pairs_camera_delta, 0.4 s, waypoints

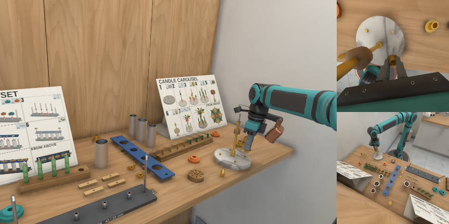R 328 141 1062, -14 92 36, 52 -24 82, 17. Camera 517, 8 -94 -32

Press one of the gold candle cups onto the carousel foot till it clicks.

position x=-4 y=+4 z=-2 rotation rx=-0.4 ry=+0.6 rz=+0.2 grip=-17
